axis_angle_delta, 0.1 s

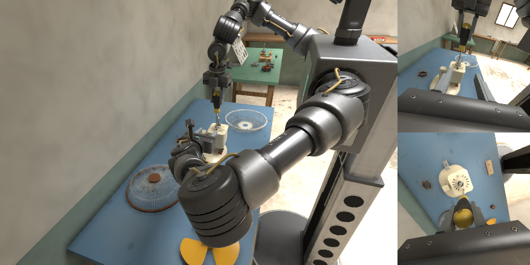R 455 -32 327, 0 0 -100, -99 13 0, 33. L 439 140 272, 0 -98 -18, -100 0 0, 50. Base. Camera 206 800 728, 32 -78 -55, -93 -36 -3

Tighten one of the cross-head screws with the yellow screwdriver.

right position: 0.1 0.0 -0.2; rotation: 0.01 0.02 -1.00 29.5; gripper: 2.0
left position: 0.1 0.0 0.0
base: 0.0 0.0 0.0
